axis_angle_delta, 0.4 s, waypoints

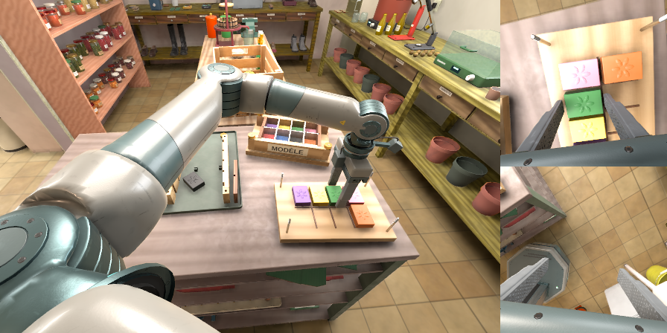R 432 -380 1031, 0 0 -100, 0 -100 0, 128. L 617 65 890, 0 0 -100, -82 -57 0, 74. Base. Head 34 45. Camera 123 44 1421, 58 40 -71, 56 -83 0

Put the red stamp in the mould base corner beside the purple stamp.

right position: 0.0 0.0 0.0; rotation: -0.69 -0.73 0.05 0.1
left position: -1.1 1.9 5.4
base: 0.0 0.0 0.0
